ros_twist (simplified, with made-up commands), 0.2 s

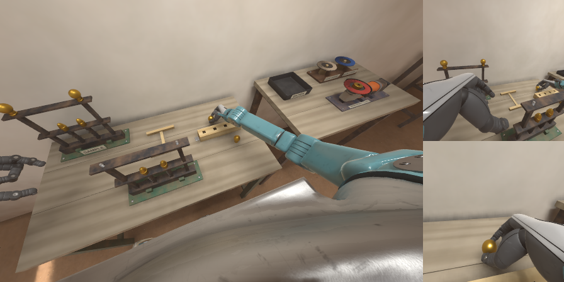R 622 -212 44, 30 53 -79, 87 -50 0, 16, tips 15 24 124, 15 66 126, 7 44 66. L 376 332 307, 0 -71 -70, -100 0 0, 37, tips 15 -11 124, 15 -83 126, 6 -44 74. Base. Head -21 57. Camera 125 -24 633, 51 -19 -84, -35 -94 0

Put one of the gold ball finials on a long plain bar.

right_twist: {linear: {x: -0.039, y: 0.066, z: 0.136}, angular: {x: 0.00, y: 0.00, z: 0.12}}
right_gripper: {position: 0.002}
right_thumb: {thumb_x: 0.000, thumb_y: 0.000, thumb_z: 0.000}
right_index: {index_x: 0.000, index_y: 0.000, index_z: 0.000}
right_middle: {middle_x: 0.000, middle_y: 0.000, middle_z: -0.012}
left_twist: {linear: {x: 0.000, y: 0.000, z: 0.000}, angular: {x: 0.00, y: 0.00, z: 0.00}}
left_gripper: {position: 0.037}
left_thumb: {thumb_x: 0.000, thumb_y: 0.000, thumb_z: 0.000}
left_index: {index_x: 0.000, index_y: 0.000, index_z: 0.000}
left_middle: {middle_x: 0.000, middle_y: 0.000, middle_z: 0.000}
cmd_vel: {linear: {x: 0.000, y: 0.000}, angular: {z: 0.00}}
head: {pan: 0.00, tilt: 0.00}
